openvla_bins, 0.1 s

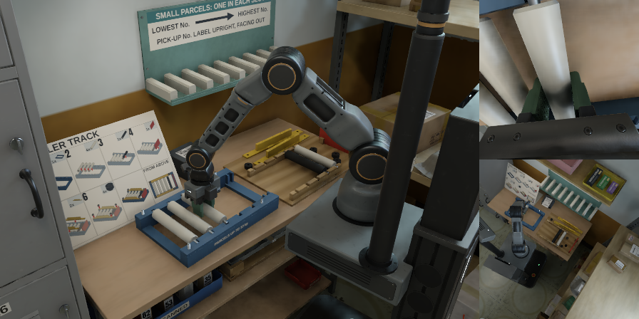R -109 147 1324, 0 86 51, 70 -36 61, 31. Base. Camera 852, 1 -86 -51

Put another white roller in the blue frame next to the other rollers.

128 130 129 128 128 128 0 128 128 128
